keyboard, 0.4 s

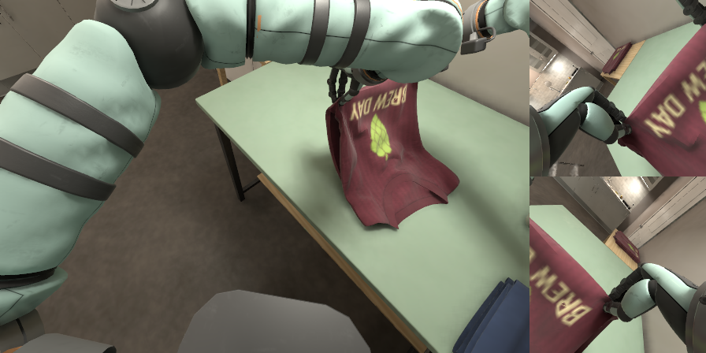R 320 294 471, -6 99 11, -46 -12 88, 0, tips 14 21 104, 17 34 102, 4 35 104. L 143 293 379, -5 99 11, 34 12 -93, 0, tips 14 -24 103, 18 -36 103, 4 -34 103. Base. Camera 478, -3 85 53, 100 3 0

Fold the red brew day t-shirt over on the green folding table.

R> a1 r44 s1 i2 j1 x1 L> a1 r43 w1 i2 j1
